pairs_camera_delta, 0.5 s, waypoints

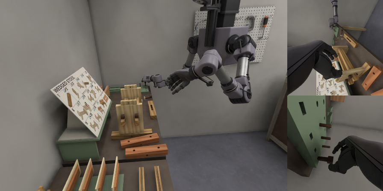R 20 -158 1673, -9 6 99, -99 -14 -8, 22, tips 15 21 125, 23 72 126, 5 44 74, -11 40 66, -27 38 60. L 158 -30 814, -67 69 27, 4 40 -91, 46, tips 15 -16 124, 23 -77 125, 5 -77 125, -14 -78 122, -35 -78 109. Base. Camera 1416, -5 -91 -40

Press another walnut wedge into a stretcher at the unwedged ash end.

R: position x=-2 y=+1 z=+14 rotation rx=-0.1 ry=-0.1 rz=+0.0 grip=-1 thumb thumb_x=+0 thumb_y=+0 thumb_z=+0 index index_x=+0 index_y=+0 index_z=+0 middle middle_x=+0 middle_y=+0 middle_z=+0 ring ring_x=+0 ring_y=+0 ring_z=+0 little little_x=+0 little_y=-1 little_z=+0 | L: position x=+0 y=+0 z=-1 rotation rx=+0.0 ry=-0.1 rz=+0.0 grip=-1 thumb thumb_x=+0 thumb_y=+0 thumb_z=+0 index index_x=+0 index_y=+0 index_z=+0 middle middle_x=+0 middle_y=+0 middle_z=+0 ring ring_x=+0 ring_y=+0 ring_z=+0 little little_x=+0 little_y=+1 little_z=+0 | base forward=+0 left=+0 turn_left=+0.0
